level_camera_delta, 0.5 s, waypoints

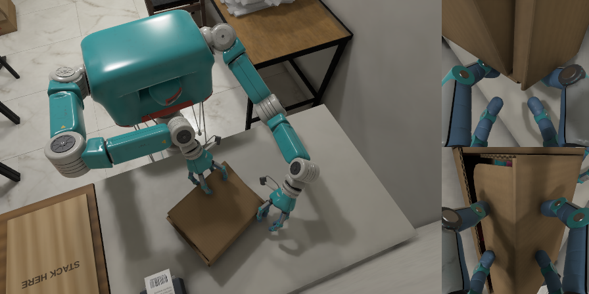R -57 808 321, 35 87 -35, -7 -35 -94, 73, tips 0 -43 124, 44 0 123, 0 44 123, -45 0 124. L 129 894 209, -46 71 -53, -20 50 84, 46, tips 0 29 123, 30 0 124, 0 -30 123, -30 0 123. Base. Camera 944, -3 88 48, 100 3 0

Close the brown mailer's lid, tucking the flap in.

R502508498500500500498t500500500i498500500m500498501r506500499 L500500500500500500501t500501500i501500499m500500499r500500501 B500500500
